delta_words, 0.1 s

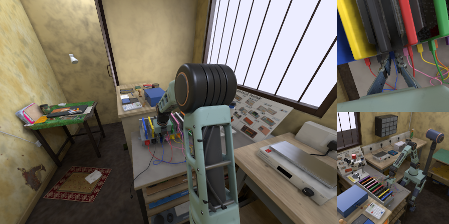R -49 521 572, -9 96 26, 95 0 31, 15. Base. Camera 1391, 0 48 88, 100 0 0

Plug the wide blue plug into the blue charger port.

R left 2 away 7 tipaway 1 tipleft 1 open 10 B500500500
